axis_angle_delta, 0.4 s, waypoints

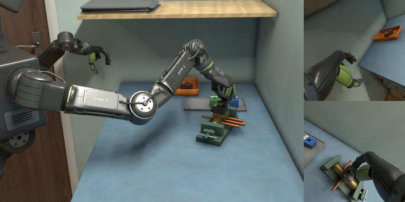R 648 -424 115, 1 0 -100, 62 -79 1, 0, tips 29 52 116, 22 56 124, 7 57 124, -10 43 56, -22 42 51. L 524 182 134, 32 -2 -95, -94 -15 -32, 61, tips 15 -9 124, 24 -85 126, 7 -85 126, -10 -40 66, -22 -39 59. Base. Camera -316 -1188 653, 58 71 -40, 76 -65 -3

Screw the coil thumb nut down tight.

right position: -0.4 0.6 0.1; rotation: 0.57 0.62 -0.54 0.8; gripper: 4.3; thumb: -1.5 -3.9 0.7; index: 0.1 1.7 0.3; middle: -0.1 1.6 0.1; ring: 0.0 -0.2 0.9; little: 0.1 -0.3 0.7
left position: -0.2 0.2 0.1; rotation: -0.25 0.79 -0.56 0.2; gripper: 6.1; thumb: 0.0 0.1 0.0; index: 0.0 -0.1 0.0; middle: 0.0 -0.1 0.0; ring: 0.0 0.0 0.0; little: 0.0 0.0 0.0
base: 0.0 0.0 0.0
